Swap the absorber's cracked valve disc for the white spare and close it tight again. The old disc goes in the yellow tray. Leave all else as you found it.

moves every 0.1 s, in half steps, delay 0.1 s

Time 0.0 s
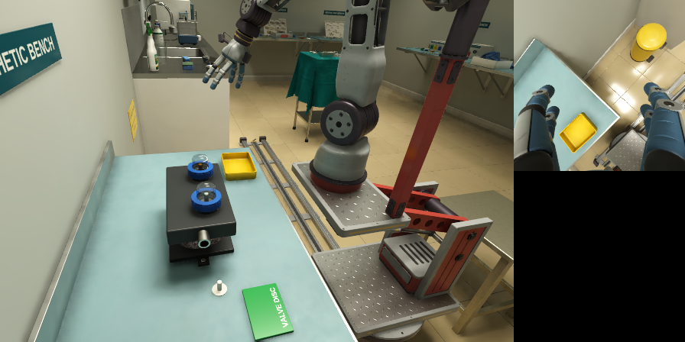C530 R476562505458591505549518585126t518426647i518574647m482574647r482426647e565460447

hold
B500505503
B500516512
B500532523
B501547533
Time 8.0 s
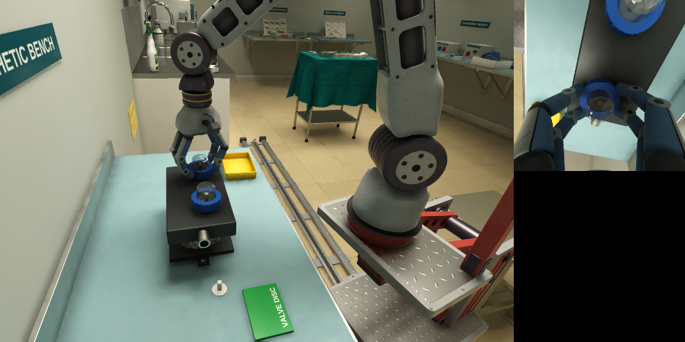C530 R475584393500600499423499436043t520472646i518531646m482527646r482475645e553466390

R503498493500390500500i501451474m501454475r501544476
R505498493500388500500i501451475m501454475r501544476
R505498493501388498500i501451475m501454475r501544476
R507498494501390498500i501451475m501454475r501544476
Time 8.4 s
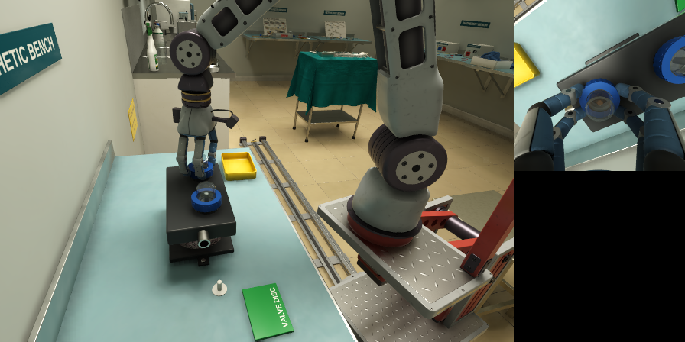C530 R475584393499600500491500400043t519472646i518530646m482527646r482475646e553466390

R506498496501390498500i501451475m501454475r501544476
R506500496500388500500i502452475m502454475r502544476
R507498499500388500500t499528490i501461484m501463484r501535484
R507498499501390498500t500510498i501486497m501487497r500513497
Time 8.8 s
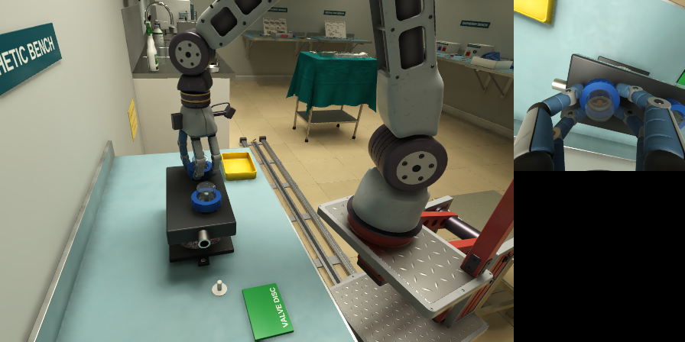C530 R475584392500600499565500424043t519472646i518530646m482527646r482475646e552466390

R506500501501396498500t500499500i500500501m500500501r500500501
R504500500500430500500i500501500m500501500r500501500
R504500502500470500500t500500499r500501499
R502502501500492500500i500500499m500500499r500501499
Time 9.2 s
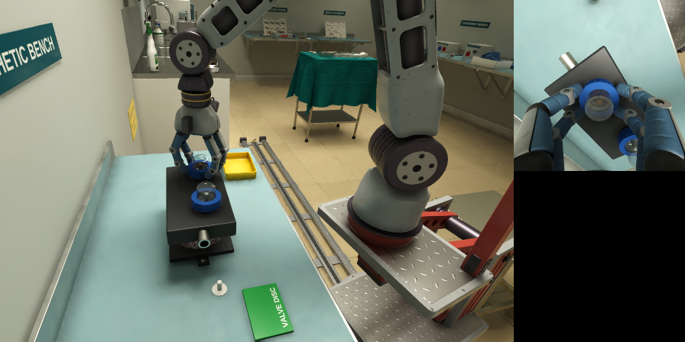C530 R475583392500600500596500473048t520469646i518532647m482529647r482471647e553466390

R502502501500504500500t500499499i500502499m500502499r500499499
R502500501500544500500t499496500i500505500m500506500r500495500
R502500501500588500500t499495500m500507500r500493500
R502500501500612500500t499497501i500502501m500504501r500494500
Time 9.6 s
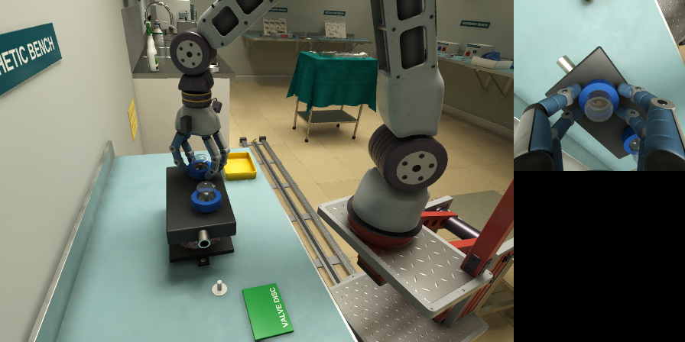C530 R476583392500600500589500455053t519466646i518535646m482533646r482468646e553466390

R500500500500616500500t499500500i500499500r500497500
R500500500500616500500t500501500r500500501
R500500500500616500500t500501500i500499500
R500500500500616500500r500501500
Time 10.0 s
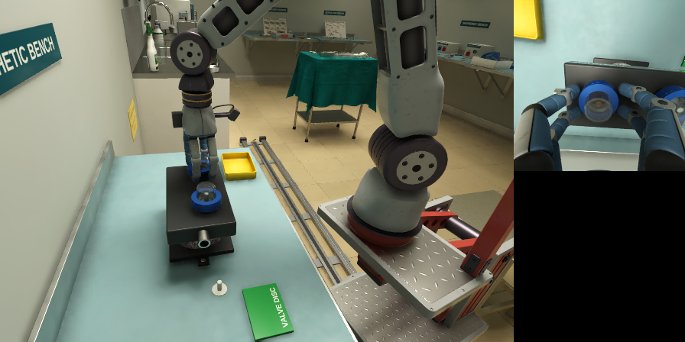C530 R476583392500600500527500404055t518465646i518536646m482536647r482464647e553466390

R500500500500618500500
R500500500500618500500
R500500500499616502500
R500500500499616502500
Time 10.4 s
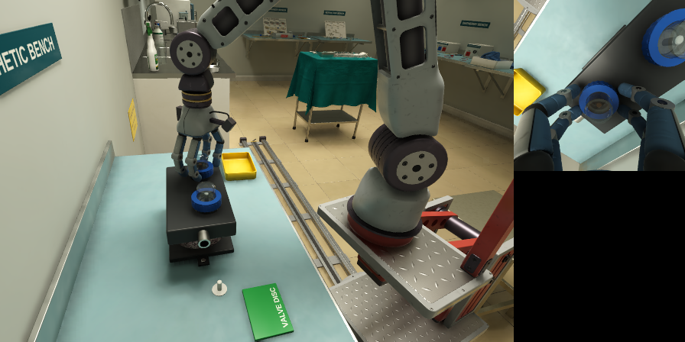C530 R476583392500600500447500415055t518465646i518536646m482536647r482465646e553466390

R500500500500616500500
R500500500500616500500
R500500500500616500500
R500500500499616502500
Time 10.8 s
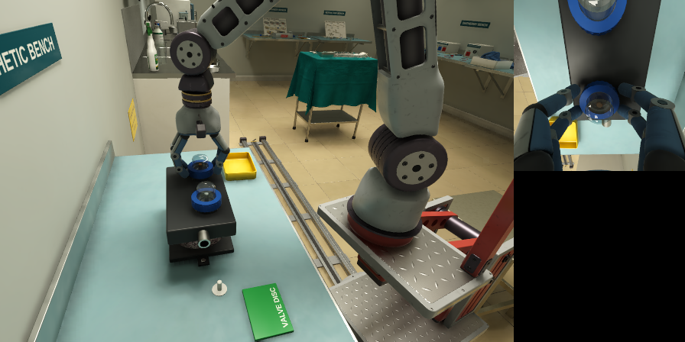C530 R476583392500600500402500482054t518465646i518536646m482536647r482465646e553466390

R500500500499616502500
R500500500500618500500
R500500500500618500500
R500500500500616500500
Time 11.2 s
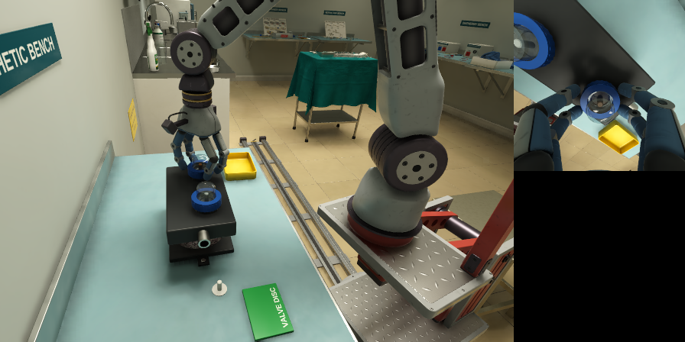C530 R476583392500600500421500561054t518465646i518536646m482536647r482465646e553466390

R500500500499616502500
R500500500499616502500
R500500500500616500500
R500500500500616500500
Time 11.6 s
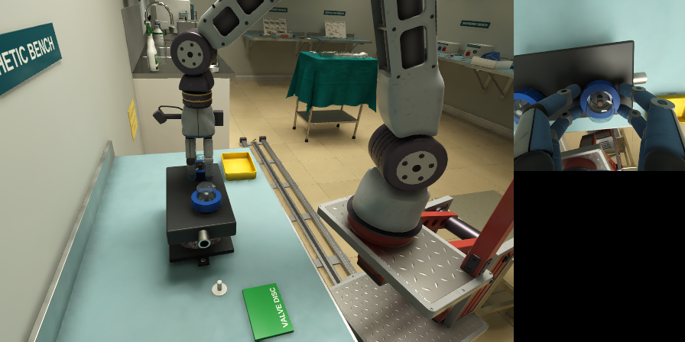C530 R476583392500600500492500600054t518465646i518536646m482536647r482465646e553466390

R500500500500616500500
R500498500500616500500
R500500500500616500500
R500500500500618500500
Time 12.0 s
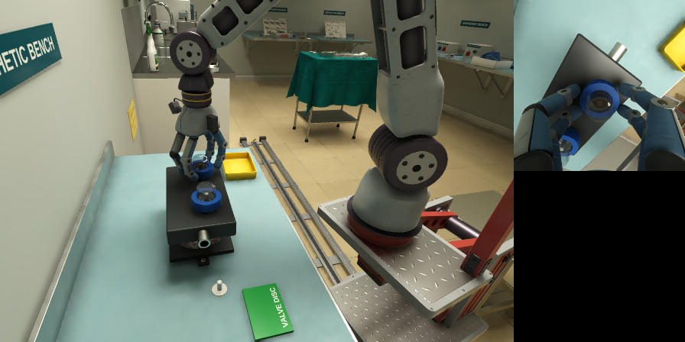C530 R476583392500600500568500573054t518465646i518536646m482536647r482465646e553466390

R500500500499610502500t500501500i500498500m500498500r500502500
R500500500500568500500t500504500i500495500m500495500r500505500
R500500500500526500500t500504500m500495500
Rt500504500i500495500m500495500r500505500
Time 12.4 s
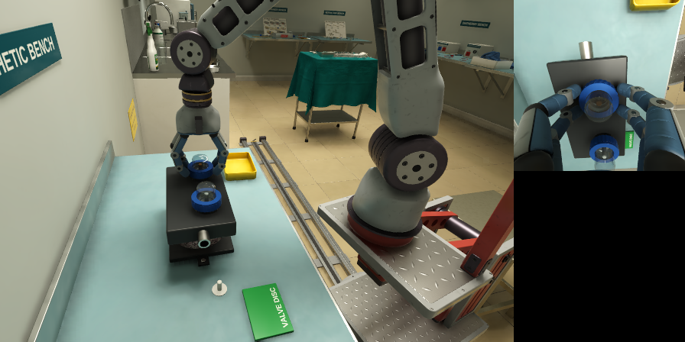C530 R476583392500600500598500520050t519467646i518533646m482533647r482468647e553466390

Rt500504500i500495500m500494500r500505500
R500500500500498500500t500499500i500501500m500494500r500500501
Rt500506499i500490498m500490498r500510498
Rt500521494i500470490m500471489r500530489
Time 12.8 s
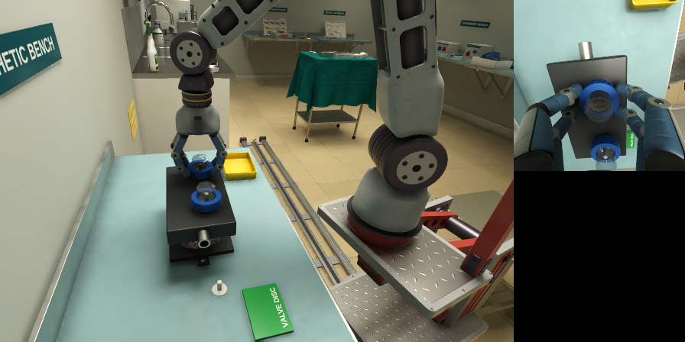C530 R476583392500600500598500520047t519468646i518532647m482529647r482469647e553466390

Rt500534487i500454478m500456477r500546477
R500500500t500535484i500452474m500452473r500548473
Ri500452474
hold
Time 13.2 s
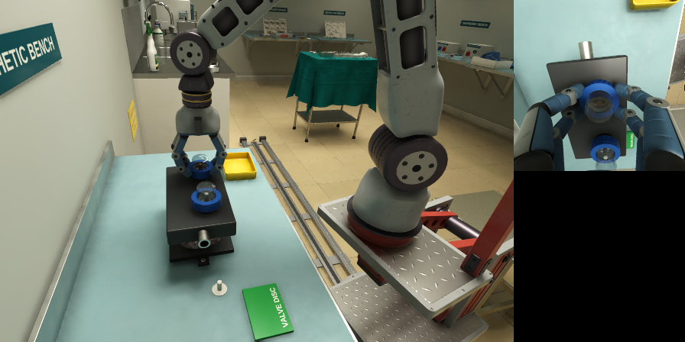C530 R476584392500600500598500520041t520472646i518529646m482527646r482473646e553466390

hold
R501498503500454500500t498528489i500459481m500459480r500540480
R501498503500408500500t498524491i500463484m500464484r500536484
R499498502500386500500t499521493i500467487m500468487r500532487
R500498500500384500500t499519494i500470489m500470489r500529489
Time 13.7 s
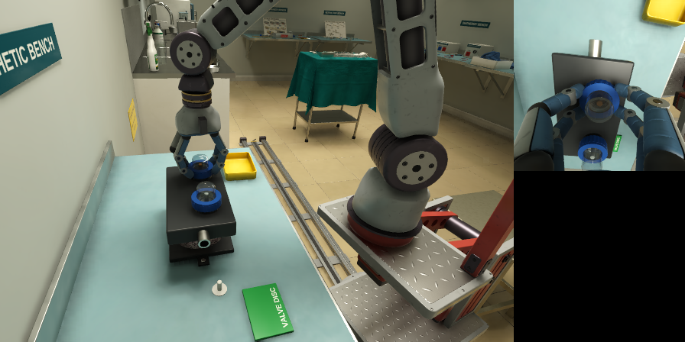C530 R476583392500600500587500549041t519472646i518529646m482527646r482473646e553466390

R500498500500384500500t499518494i500472490m500472490r500527490
R499498502500384500500t499517495i500473491m500474491r500526491
R499498502500384500500t499516495i500474491m500475491r500525491
R498498499500384500500i501475492r501524492
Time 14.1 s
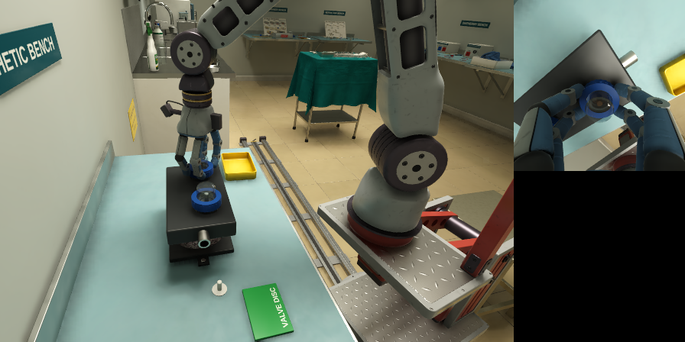C530 R476583392500600500523500597042t519471646i518529646m482528646r482472646e553466390

R498498499500384500500i501476492m501476492
R498498499500384500500t499515495r501523492
R498498499500384500500t499515496i501476493
R498500499500384500500i501477493m501477493
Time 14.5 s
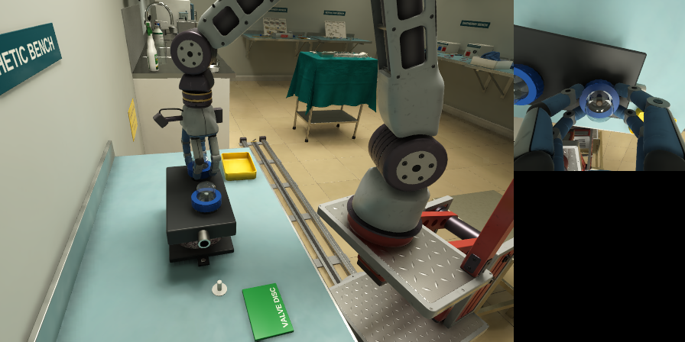C530 R476583393500600500444500583042t519471646i518529646m482528646r482472646e553466390

R499500497500384500500i501477493r501523493
R499498497500384500500i501477493r501523493
R501498498501384498500
R501500498501384498500
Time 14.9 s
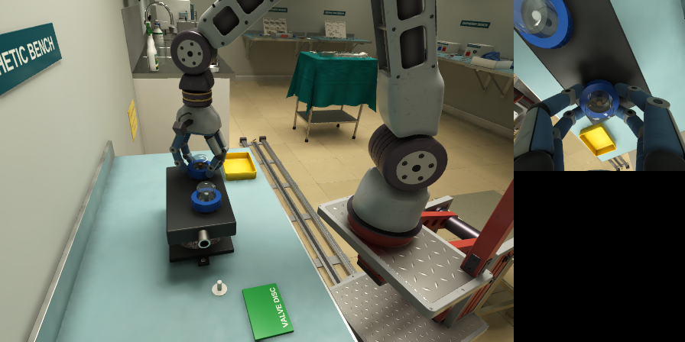C530 R476583393500600500401500515042t519471646i518529646m482528647r482472646e553466390

R501500498500384500500
R501500498500384500500
R501500498500384500500
R501500498501384498500
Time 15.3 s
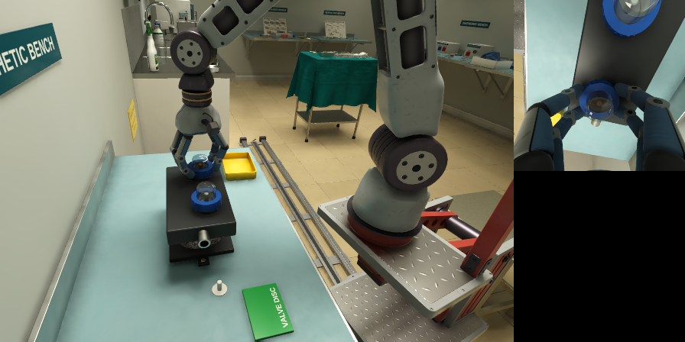C530 R475583393500600500422500437042t519471646i518529646m482528647r482472646e553466390

R503500499501384498500
R503500499500384500500
R503500499500384500500
R503500499501384498500
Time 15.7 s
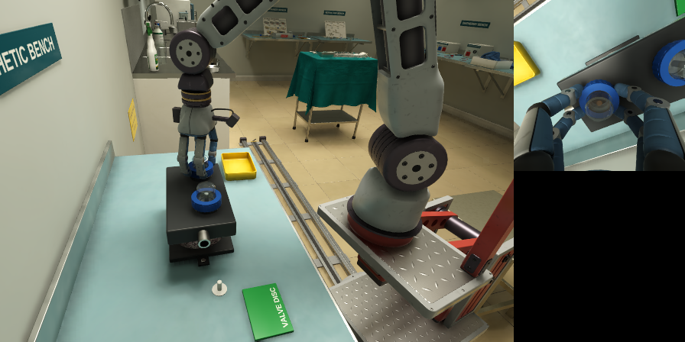C530 R475583392500600500494500400042t519471646i518529646m482528647r482472646e553466390

R503500499501384498500
R502500501500384500500t500511497i501483495m501483495r501517495
R502500501500384500500t500504499i500494499m500494499r500506499
R502500501500390500500t500499500i500500501m500501500r500499500
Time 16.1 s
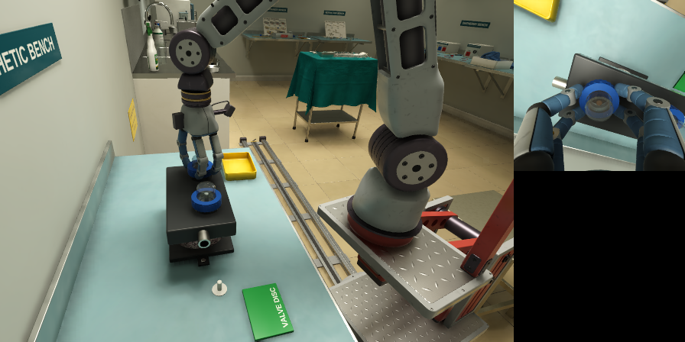C530 R475583392500600500570500428042t519471646i518529646m482528647r482472646e553466390

R502500501500428500500i500501500
R502500501500470500500t500499500
Rm500501500r500500499
R500500500502504501500t500497500i500502500m500503500r500498500
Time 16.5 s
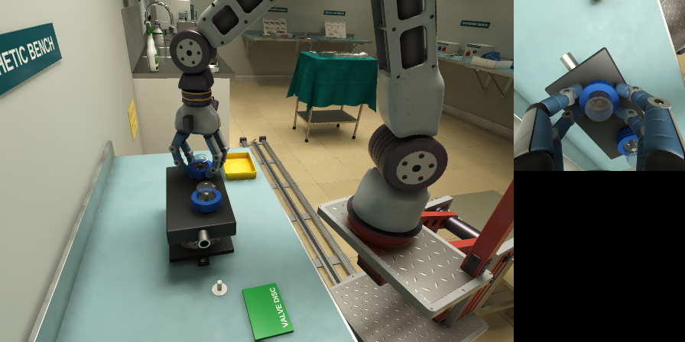C530 R476583392500600500596500474046t519469646i518531647m482530647r482470647e553466390

R500500500500544500500t500496500i500504500m500504500r500496500
R500500500500588500500m500504500
R499500502500612500500t500499500i500502500m500502500r500498500
R500500500500616500500m500502500r500499500
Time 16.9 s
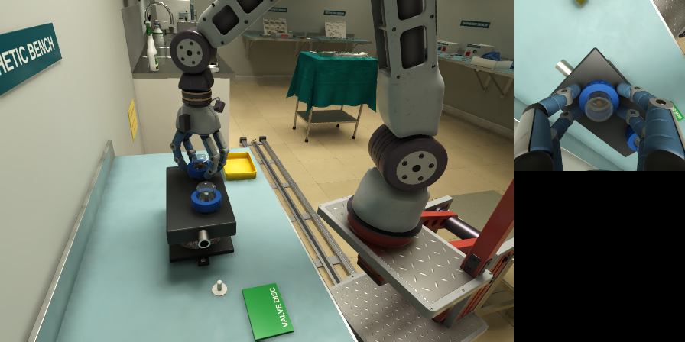C530 R476583392500600500584500446053t519465646i518534646m482533647r482466646e553466390

R500500500500616500500r500499500
R500500500500616500500t499500500
R500500500499616502500
R500500500499618502500i500501500
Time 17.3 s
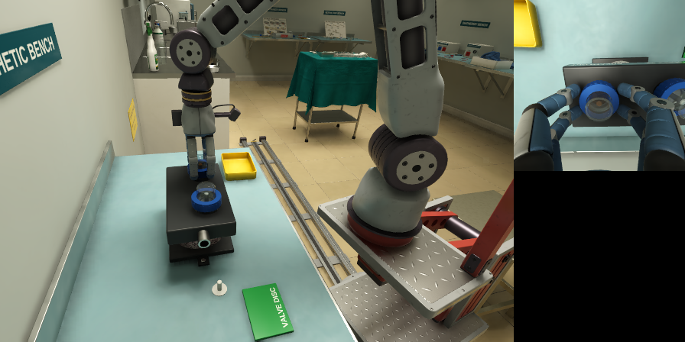C530 R476583392500600500517500401053t519465646i518534646m482535647r482465646e553466390

R500500500500618500500
R500500500500616500500
R500500500500616500500
R500500500500616500500
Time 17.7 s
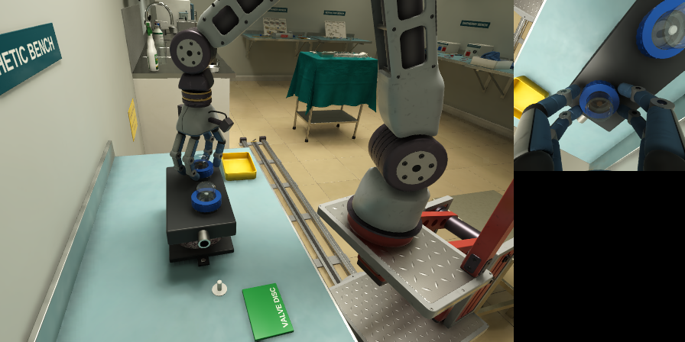C530 R476583392500600500438500421054t518465646i518535646m482535647r482465646e553466390

R500500500500616500500
R500500500499616502500
R500500500499616502500
R500500500500616500500
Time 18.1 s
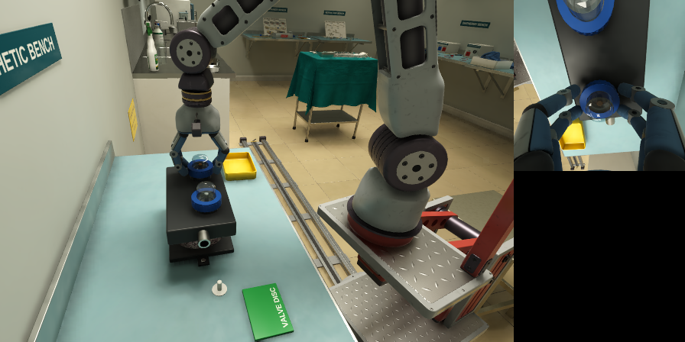C530 R476583392500600500400500493054t518465646i518535646m482535647r482465646e553466390

R500500500500616500500
R500500500500616500500
R500500500499618502500
R500500500499618502500
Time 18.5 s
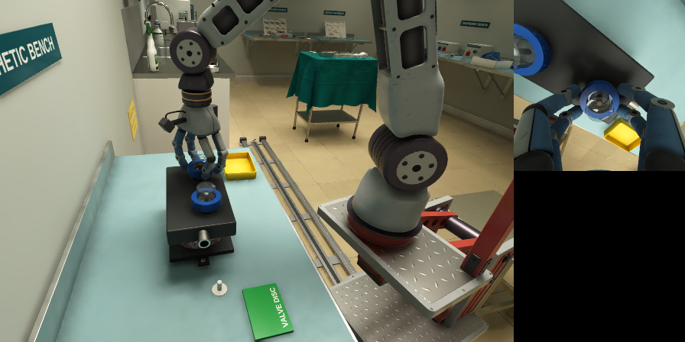C530 R476583392500600500427500569054t518465646i518535646m482535647r482465646e553466390

R500500500500616500500
R500500500500616500500
R500500500500616500500
R500500500500616500500
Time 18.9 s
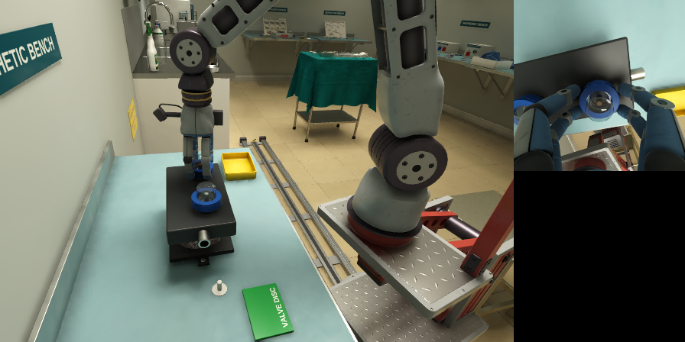C530 R476583392500600500503500600054t518465646i518535646m482535647r482465646e553466390

R500500500500616500500
R500500500500616500500
R500500500500616500500
R500500500500610500500t500501500i500499500m500498500r500501500
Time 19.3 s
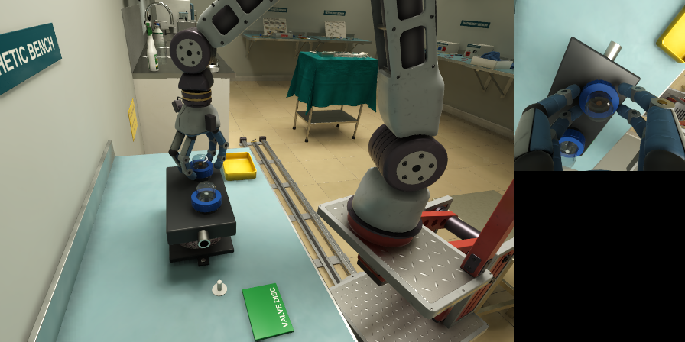C530 R476583392500600500576500565054t518465646i518535646m482535647r482465646e553466390

R500500500502570501500t500504500i500495500m500495500r500505500
Rm500495500
Rt500504500i500495500m500495500r500505500
Rt500499500i500495500m500499500r500505500
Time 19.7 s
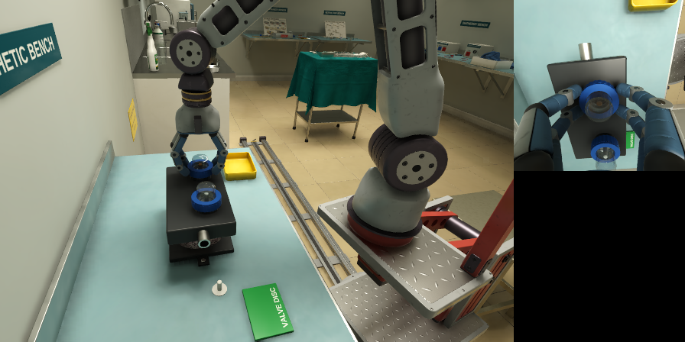C530 R476583392500600500598500519048t518468646i518532646m482532647r482468646e553466390

Rt500500501i500499500r500501500
Rt500506499i500492498m500490498r500509498
R500500500500492500500t500513497i500482495m500481495r500518495
R500500500500454500500t500517495i500476492m500475492r500525492
R500498500500412500500i500477493
